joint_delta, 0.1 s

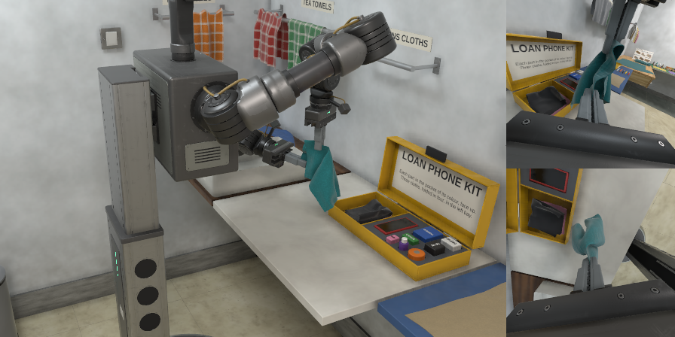R joints 118 14 -107 119 -68 19 74, 429 -93 1071, 1 0 -100, -86 -51 -1, 2. L joints 49 34 -100 130 27 -31 -142, 416 -35 995, 50 -85 -14, -86 -51 0, 2. Torso joints 769. Base. Camera -403 -1389 1648, 39 83 -39, 90 -43 1

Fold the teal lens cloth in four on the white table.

R497514491507503492405503 L545500488493442503565503 B500500500
